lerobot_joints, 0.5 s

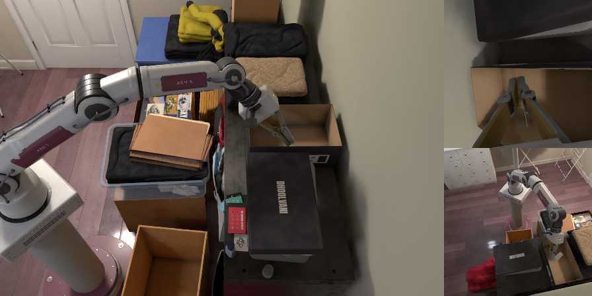R joints 35 52 43 -26 51 109, 642 -555 1074, 27 -60 -75, -63 48 -61, 1. Camera 16 -852 1958, 44 39 -81, 66 -75 0
{"j1.pos": 35.3, "j2.pos": 51.7, "j3.pos": 42.7, "j4.pos": -25.6, "j5.pos": 51.3, "j6.pos": 108.6, "grip.pos": 0}

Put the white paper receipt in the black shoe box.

{"j1.pos": 35.6, "j2.pos": 58.5, "j3.pos": 37.7, "j4.pos": -26.6, "j5.pos": 50.4, "j6.pos": 109.5, "grip.pos": 0}
